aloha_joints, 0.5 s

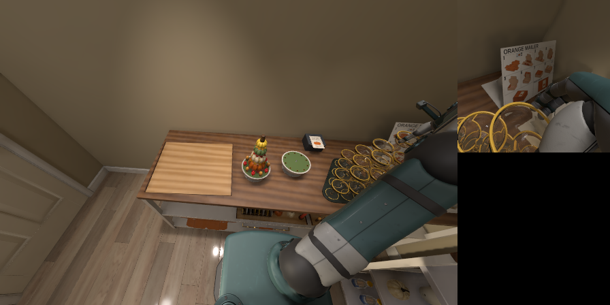R joints 50 34 69 38 22, 534 -521 412, 22 9 -97, 38 -92 0, 74, tips 15 1 125, 21 91 125, 4 89 125. Torso joints 671. Base. Camera 16 181 858, 63 6 -77, 10 -100 0
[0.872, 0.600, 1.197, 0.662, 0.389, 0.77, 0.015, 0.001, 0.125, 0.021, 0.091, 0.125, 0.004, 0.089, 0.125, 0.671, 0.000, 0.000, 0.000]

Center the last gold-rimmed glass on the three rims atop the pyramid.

[0.873, 0.598, 1.200, 0.660, 0.388, 0.87, 0.015, -0.005, 0.124, 0.022, 0.096, 0.125, 0.004, 0.095, 0.125, 0.671, 0.000, 0.000, 0.000]
